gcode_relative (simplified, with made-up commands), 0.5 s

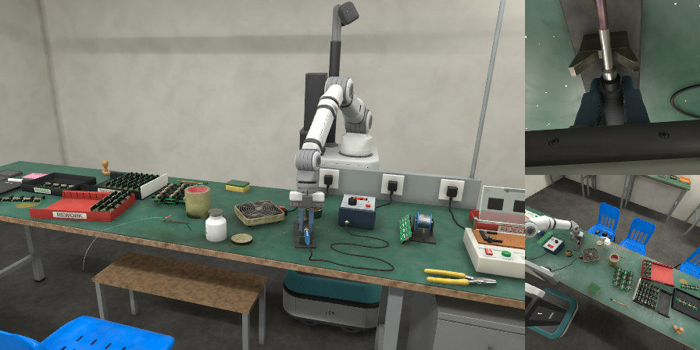R -78 -712 35, 4 -23 -97, 98 19 -1, 19. Base. Camera 65 -1839 569, -24 92 -30, 97 25 0

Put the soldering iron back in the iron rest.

G91 G1 X-0.1 Y-0.1 Z-0.5 A0.0 B0.0 C0.0 S34.4
